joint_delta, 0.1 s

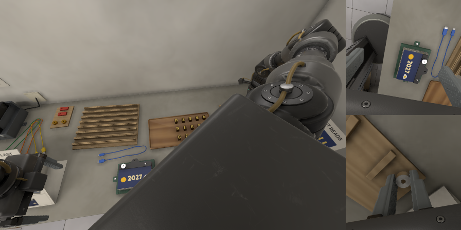R joints 67 87 -131 66 -27 20 -120, 194 -776 34, 0 0 -100, 38 -92 0, 20. L joints 123 18 -117 140 -57 9 81, 357 148 318, 0 0 -100, 81 -59 0, 110. Torso joints 901. Base. Head -44 56. Camera 102 -50 735, 40 -39 -83, -69 -72 0

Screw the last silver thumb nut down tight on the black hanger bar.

R584578585564332439399489 L500501500502500499501500 B500500500
